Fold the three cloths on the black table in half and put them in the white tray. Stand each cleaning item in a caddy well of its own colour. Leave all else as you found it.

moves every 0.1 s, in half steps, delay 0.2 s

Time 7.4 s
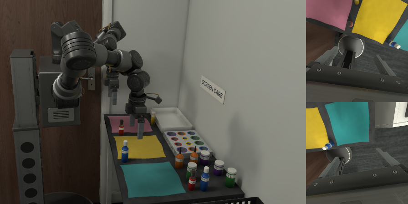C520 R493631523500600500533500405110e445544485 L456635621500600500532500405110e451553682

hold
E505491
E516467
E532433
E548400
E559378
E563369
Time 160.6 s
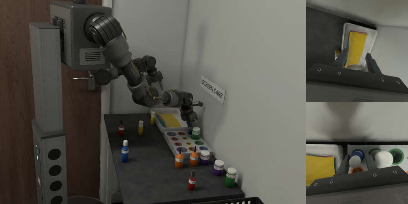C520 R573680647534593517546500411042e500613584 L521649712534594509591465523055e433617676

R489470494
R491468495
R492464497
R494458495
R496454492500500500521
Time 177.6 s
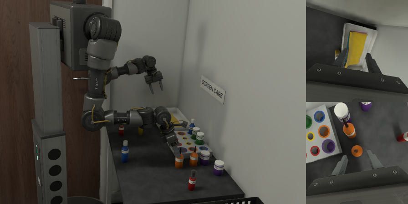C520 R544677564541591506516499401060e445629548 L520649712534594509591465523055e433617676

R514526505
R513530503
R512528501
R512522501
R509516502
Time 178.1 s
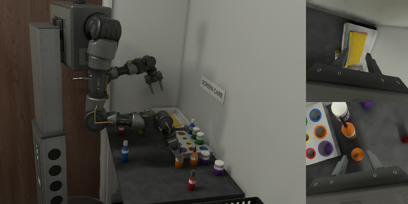C520 R547683565541591506516499401060e448630548 L520649712534594509591465523055e433617676

R504508501
R500504500
hold
hold
hold
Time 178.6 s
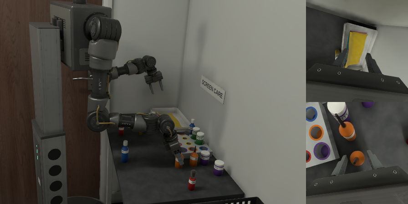C520 R549687565541591506516499401060e450630548 L520649712534594509591465523055e433617676

R500500500500500500495
hold
R500498500500500500495
hold
R498500499500500500495
hold
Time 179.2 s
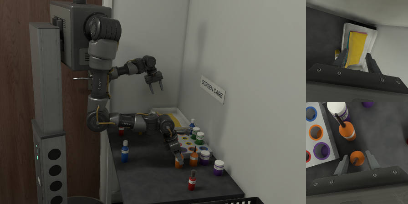C520 R549687565541591506516499401051e450630548 L520649712534594509591465523055e433617676

R500500500500502500495
hold
R500500500500500500495
hold
R499500502500500500495
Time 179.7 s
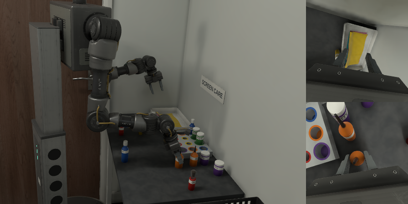C520 R549687565541591506515499401041e450630548 L520649712534594509591465523055e433617676

hold
hold
hold
R500492500
R500484500
R500474500
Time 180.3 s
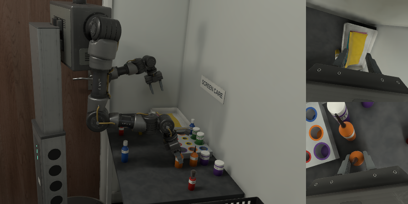C520 R549687565542591506515499401037e450630548 L520649712534594509591465523055e433617676

R500466500
R500458500
R501454506
R504458521500496500500
R505464539500494500500
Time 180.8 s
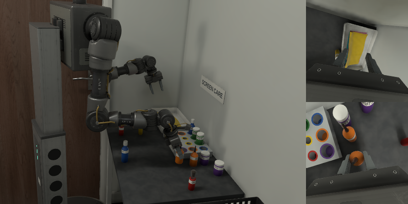C520 R549679565541591506515499401037e449630548 L520649712534594509591465523055e433617676

R508480559500494500500
R509494570500492500500
R510500576500490500500
R509500580503490500500
R509500583502490501500
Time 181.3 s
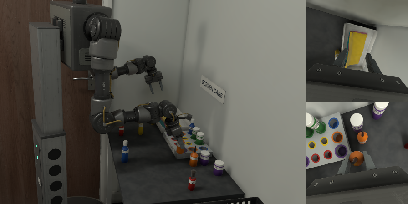C520 R550672577541591508520499402037e456630543 L520648712534594509591465523055e433617676

R508498585500490500500
R511498581500490500500
R509500583500490500500
R509500583500490500500
R509500583501490498500
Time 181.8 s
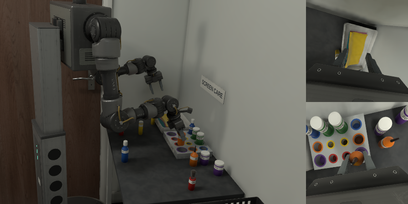C520 R554672599540591511529499404037e470629546 L520649712534594509591465523055e433617676

R508498582503492500500
R508498582502490501500
R509500580500490500500
R509500577500490500500
R508500572500492500500
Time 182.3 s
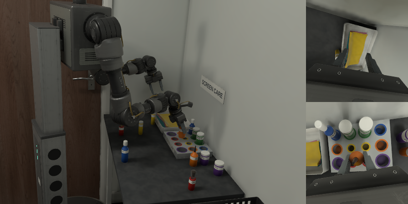C520 R556672621539591515537500407037e480627558 L520649712534594509591465523055e433617676

R507500563500492500500
R506502555500494500500
R504506544502496501500
R502516530502496501500
R500522513
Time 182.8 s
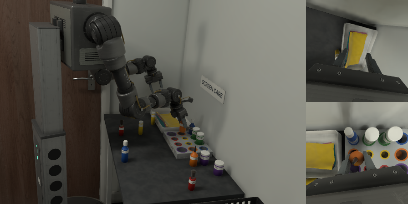C520 R559673639538591518544499410037e487623572 L520649712534594509591465523055e433617676

R499522502
R500518497
hold
R500502500
hold
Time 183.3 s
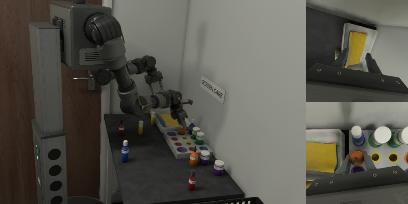C520 R559678643537591519546500411037e487622576 L520649712534594509591465523055e433617676

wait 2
R497502500
R496504499
R496508499
R498508499
R500510500
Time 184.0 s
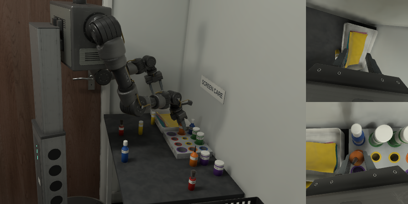C520 R559679643537591519546500411037e487622576 L520649712534594509591465523055e433617676

R500510500
R500512500
R498516499
R500516500
R500514500
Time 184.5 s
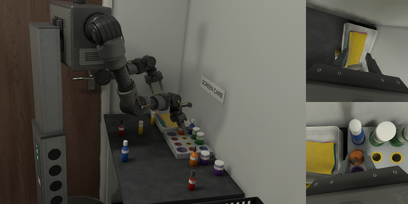C520 R559682643537591519545500411037e487622576 L520649712534594509591465523055e433617676

R500508500
hold
hold
R498500499500500500510
hold
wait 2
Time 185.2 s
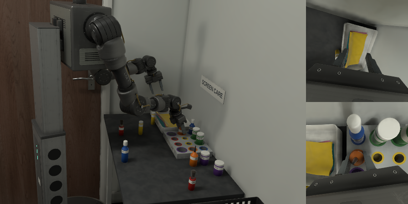C520 R559685643537591519545500411037e487622576 L520649712534594509591465523055e433617676

hold
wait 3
R497492500
R494484498
R491478495
R488474493
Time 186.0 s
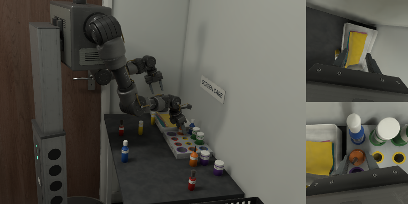C520 R559684643537591519545500411047e486622576 L520649712534594509591465523055e433617676

R488470493
R488470493
R488470493
R488470493
R483464492
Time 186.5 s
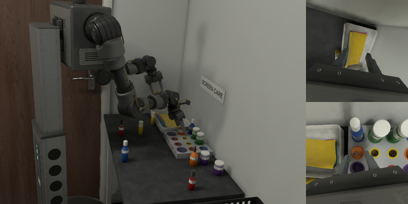C520 R555677641537591519546500411047e485623572 L520649712534594509591465523055e433617676

R476462492500498500500
R463468492500494500500
R450476497500488500500
R439490501500482500500
R431502505500480500500
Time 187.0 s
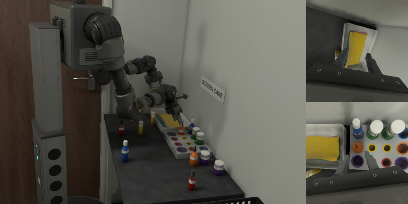C520 R549668640537591520547500412047e483625567 L520649712534594509591465523055e433617676

R428508508500478500500
R431506508500478500500
R430506506500478500500
R430508506500478500500
R431508505500478500500
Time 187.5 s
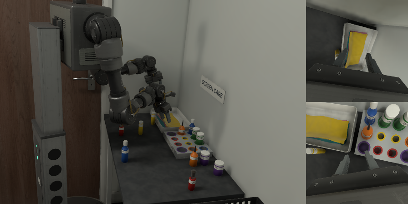C520 R531667641533591526563500422047e476628560 L520649712534594509591465523055e433617676

R430508506500478500500
R430506506500478500500
R431506508499478502500
R436506504499480502500
R444506505502484501500
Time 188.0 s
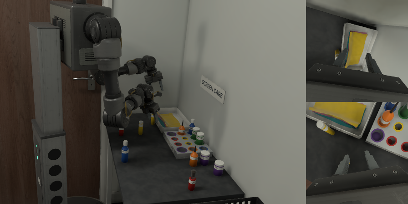C520 R512669643527591532577499437047e469629553 L520649712534594509591465523055e433617676

R454506505502486501500
R462504504500488500500
R470502502500490500500
R482502501500494500500
R489500501
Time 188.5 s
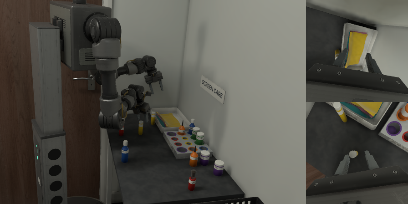C520 R498671644522591536586500449047e466630550 L520648712534594509591465523055e433617676

R497500500
hold
R500500500
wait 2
R502508504
R502516507
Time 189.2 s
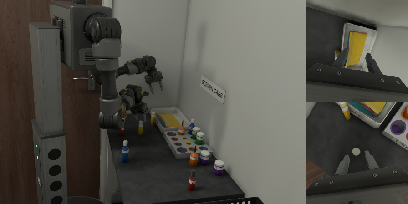C520 R496671644521591537587500451047e465630549 L520649712534594509591465523055e433617676

R504524511
R505528514
R505528514
R506528512
R505524509
